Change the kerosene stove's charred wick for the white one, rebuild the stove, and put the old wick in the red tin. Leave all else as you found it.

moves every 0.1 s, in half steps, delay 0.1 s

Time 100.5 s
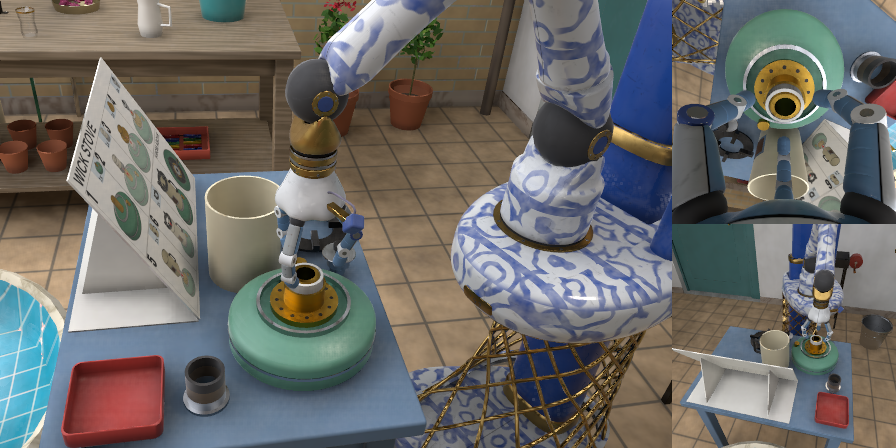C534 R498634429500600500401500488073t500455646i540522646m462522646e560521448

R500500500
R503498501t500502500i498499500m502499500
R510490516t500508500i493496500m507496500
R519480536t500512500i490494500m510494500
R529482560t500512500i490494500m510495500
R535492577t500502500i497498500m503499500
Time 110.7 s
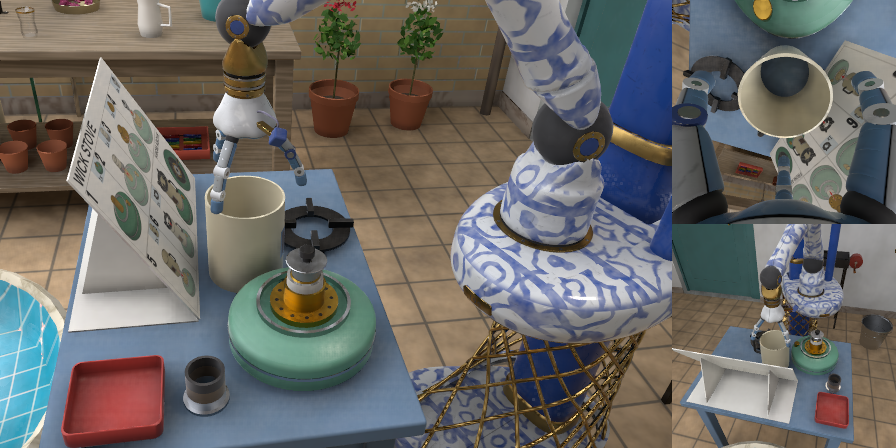C534 R473627468500600500401500488142t500414644i574543644m425543644e545527460

R500514500t500510502i494497502m508495502
R499530498t500513502i490494502m512493502
R499542498i490494502
R500544500i491494500m510494500
R500534500t500507500i490494500m510494500
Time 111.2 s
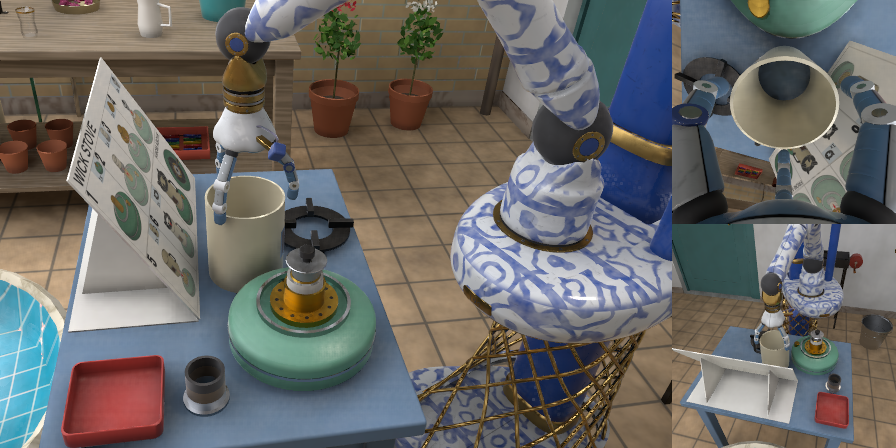C534 R473634468500600500401500488130t500427647i564537647m437536647e543529460

R500522500i490494500m510495500
R502510499t500507500i501501500m499501500
Rt500504502i487493502m513493502
R500502500t500515503i472484501m528484500
Rt500525502i458476497m541476496
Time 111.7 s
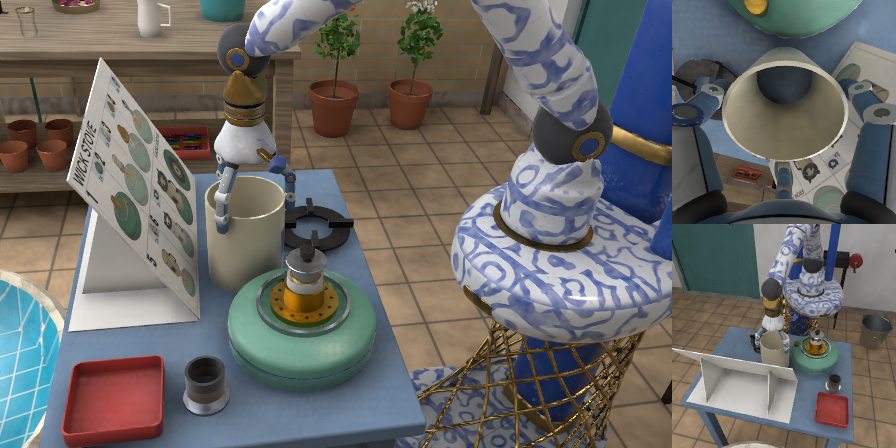C534 R473638468500600500401500488121t500431647i560535646m441534647e541530460

Rt500526502i460478497m540478496
hold
hold
Rt500526501
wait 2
R500490500
R500474500
R499446504501500502500
R500424506501500504500
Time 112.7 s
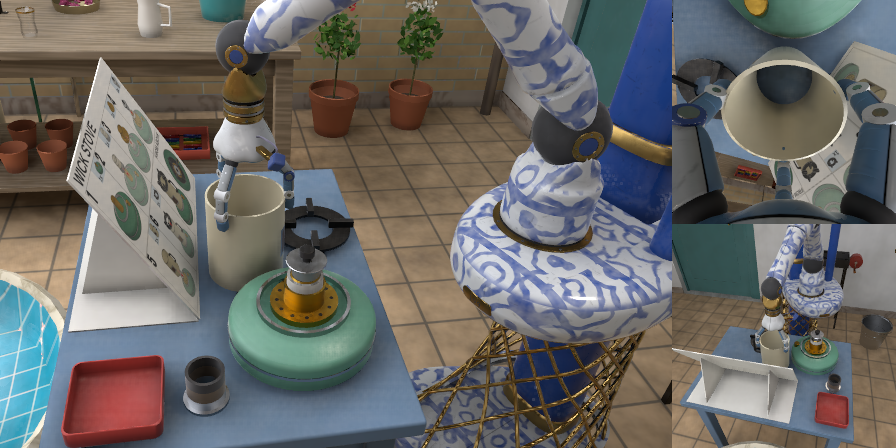C534 R473636468500600500401500488119t500432648i559534647m442533647e542530460

R504406501501500504500
R511398490501500504500
R521398474504500505500
R526404459504500505500
R532412445501500504500
